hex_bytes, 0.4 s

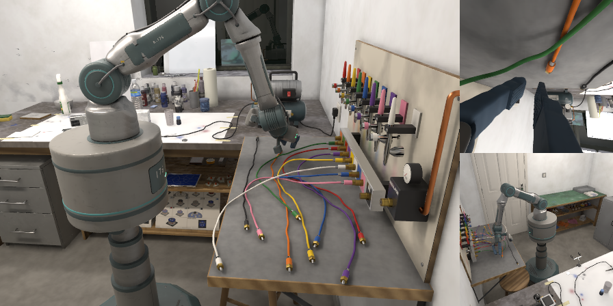R 199 463 1215, 30 61 73, -85 -18 50, 20. Base. Camera 1363, -2 38 92, 100 4 0

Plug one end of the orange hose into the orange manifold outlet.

8829317C57BF8197B3C6C800800800
